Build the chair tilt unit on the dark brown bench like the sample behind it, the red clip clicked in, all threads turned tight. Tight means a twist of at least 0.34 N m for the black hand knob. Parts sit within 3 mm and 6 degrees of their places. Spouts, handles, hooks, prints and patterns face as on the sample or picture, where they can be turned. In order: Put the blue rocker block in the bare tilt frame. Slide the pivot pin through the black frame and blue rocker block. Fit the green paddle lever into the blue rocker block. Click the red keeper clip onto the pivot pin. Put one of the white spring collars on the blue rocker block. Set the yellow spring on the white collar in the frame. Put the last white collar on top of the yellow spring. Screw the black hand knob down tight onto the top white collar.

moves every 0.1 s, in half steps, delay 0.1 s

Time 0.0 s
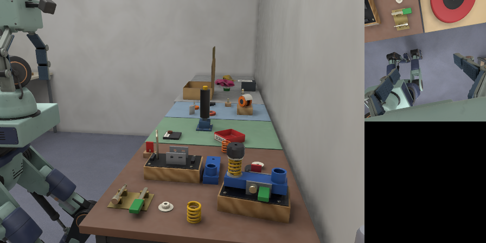C517 R417529418500600500494500400138e340452460

hold
B505501498
B517503493
B532505486
B545507481
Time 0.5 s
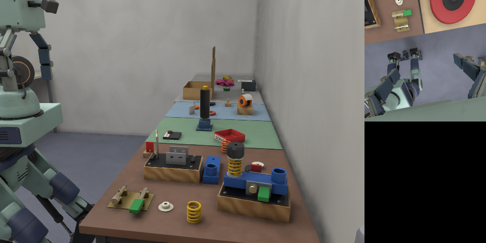C517 R422529417500600500492500400138e346452461

B552508478
B554508477
B550507478
B541506482
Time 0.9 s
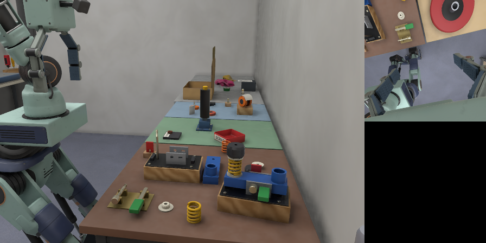C517 R440529415500600500485500401138e367452463

B528504488
B512502495
hold
hold
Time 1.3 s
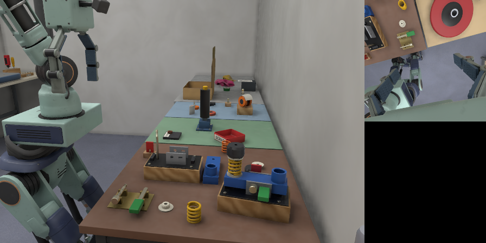C517 R446529414500600500483500401138e374452464

hold
hold
hold
R516512513
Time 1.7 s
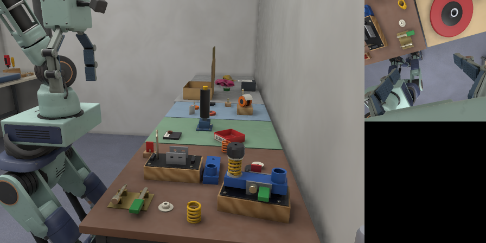C517 R445529414500600500483500401138e374452464

R534524526500500500460
R556540540500500500460
R567552548500500500460
R574558553500500500460
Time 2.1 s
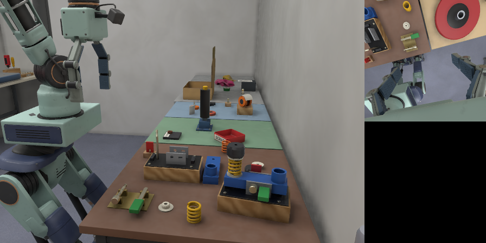C517 R456537422500600500483500401119e381451463

R577562558500500500460
R577562558500500498460
R576560555498500498470
R578560556
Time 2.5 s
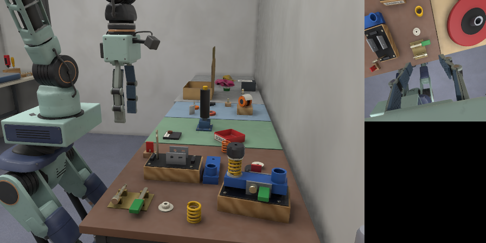C517 R473551434499600500483500401061e395450459

R579560558
R576560555
R576560555
R578560556
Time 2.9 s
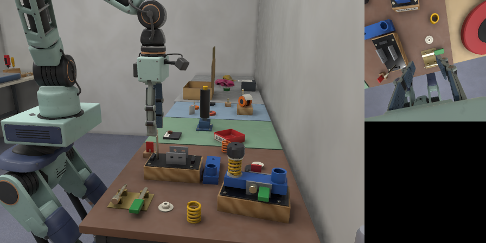C517 R490564447499600500483499401061e412456451

R578560556
R578562556500498498500
R578560556
R576560555
